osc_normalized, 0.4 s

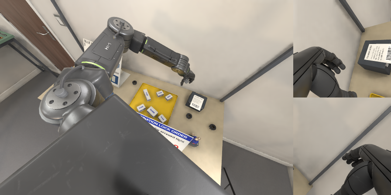R 521 -279 1306, 29 18 -94, 81 47 34, 81, tips 13 -10 103, 18 89 104, 3 90 105, -11 90 102, -24 88 86. L 572 121 1095, 0 0 -100, -90 45 0, 46, tips 13 -10 105, 17 -69 106, 3 -68 105, -11 -69 102, -23 -71 92. Base. Head 42 60. Camera 103 45 1601, 37 33 -87, 67 -75 0

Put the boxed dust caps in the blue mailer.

[0.004, -0.006, -0.003, 0.000, 0.000, 0.000, -1.00, 0.000, 0.000, 0.000, 0.000, 0.000, 0.000, 0.000, 0.000, 0.000, 0.000, 0.000, 0.000, 0.000, 0.000, 0.000, -0.057, 0.130, -0.125, 0.000, 0.000, 0.000, -0.66, 0.000, 0.071, 0.000, 0.000, -0.069, 0.000, 0.000, -0.075, 0.000, 0.000, -0.074, 0.000, 0.000, -0.061, -0.015, 0.000, 0.000, 0.000, 0.000, 0.000]
